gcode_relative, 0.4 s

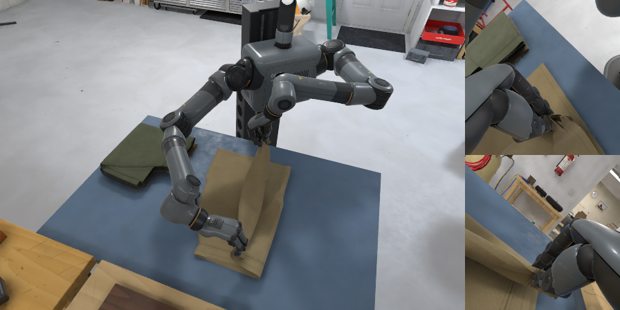R 625 -419 875, 29 31 -91, 54 73 42, 1, tips 16 35 124, 24 52 126, 6 53 126, -13 48 121. L 288 -185 936, 14 15 -98, 68 71 21, 0, tips 14 -37 124, 24 -50 125, 6 -53 125, -13 -48 121. Base. Camera 1059 -613 1701, -67 27 -70, 37 93 0

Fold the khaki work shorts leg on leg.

T1 G91 G1 X-5.3 Y-5.8 Z-7.4 A0.6 B-0.7 C0.0 S0.0
T2 G91 G1 X-11.1 Y-12.3 Z-16.4 A0.5 B-0.1 C-0.3 S0.0
